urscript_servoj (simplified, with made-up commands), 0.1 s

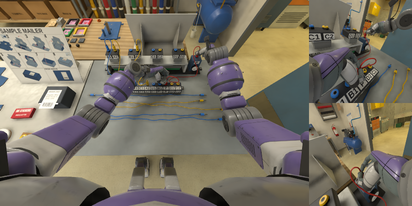R joints 49 20 -13 74 5 -47 83, 691 -269 132, 60 42 -68, 58 -81 1, 0, tips 20 38 105, 20 56 106, 7 43 67, -10 40 59. L joints 50 8 -32 66 70 -55 -2, 514 -78 65, -33 -66 -68, -89 46 -2, 0, tips 21 -38 104, 19 -55 105, 6 -43 67, -10 -40 59. Torso joints 488. Base. Head 0 63. Camera 115 1 560, 46 0 -89, 0 -100 0
right: servoj([0.8634, 0.3426, -0.2195, 1.2848, 0.0804, -0.8119, 1.4515])
right: rq_move(255)
right: set_thumb([0.020, 0.038, 0.105])
right: set_index([0.020, 0.056, 0.106])
right: set_middle([0.007, 0.043, 0.067])
right: set_ring([-0.010, 0.040, 0.059])
left: servoj([0.8717, 0.1358, -0.5567, 1.1597, 1.2276, -0.9524, -0.0320])
left: rq_move(255)
left: set_thumb([0.021, -0.038, 0.104])
left: set_index([0.019, -0.055, 0.105])
left: set_middle([0.006, -0.043, 0.067])
left: set_ring([-0.010, -0.040, 0.059])
set_torso([0.488])
set_base([0.000, 0.000, 0.0000])
set_head([0.0012, 1.0996])

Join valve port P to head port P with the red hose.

right: servoj([0.8677, 0.3382, -0.2218, 1.2684, 0.0800, -0.8087, 1.4497])
right: set_thumb([0.019, 0.043, 0.102])
right: set_index([0.020, 0.051, 0.104])
right: set_ring([-0.010, 0.040, 0.058])
left: servoj([0.8746, 0.1323, -0.5586, 1.1437, 1.2243, -0.9537, -0.0367])
left: set_thumb([0.019, -0.043, 0.102])
left: set_index([0.020, -0.051, 0.104])
left: set_ring([-0.010, -0.041, 0.059])
set_torso([0.487])
set_head([0.0027, 1.0968])
